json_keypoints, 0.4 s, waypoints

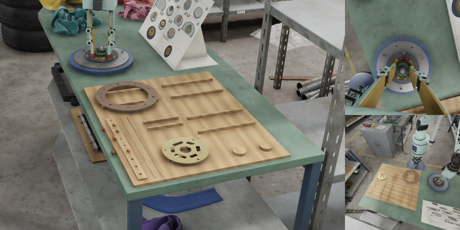R 371 699 65, 0 0 -100, 97 25 0, 50. Base. Camera 1235 -1117 919, -26 83 -50, 95 32 4
{"arm": {"points": [371.2, 699.4, 185.3, 337.0, 690.1, 65.4, 405.2, 707.9, 65.3]}, "base": [0.0, 0.0, 0.000]}

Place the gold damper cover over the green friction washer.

{"arm": {"points": [371.2, 699.4, 193.3, 311.9, 683.6, 73.4, 430.3, 714.5, 73.2]}, "base": [-0.2, -0.3, 0.000]}
